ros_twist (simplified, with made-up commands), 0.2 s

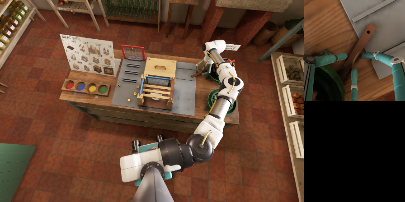R 623 -580 36, -2 7 -100, 98 21 0, 40, tips 0 -26 200, 23 14 200, -23 13 200. Base. Camera 55 -23 1071, 35 -7 -93, -21 -98 -1

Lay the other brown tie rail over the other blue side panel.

twist: {linear: {x: 0.001, y: 0.001, z: -0.048}, angular: {x: 0.00, y: 0.00, z: 0.00}}
gripper: {position: 0.040}
thumb: {thumb_x: 0.000, thumb_y: 0.000, thumb_z: 0.000}
index: {index_x: 0.000, index_y: 0.000, index_z: 0.000}
middle: {middle_x: 0.000, middle_y: 0.000, middle_z: 0.000}
cmd_vel: {linear: {x: 0.000, y: 0.000}, angular: {z: 0.00}}
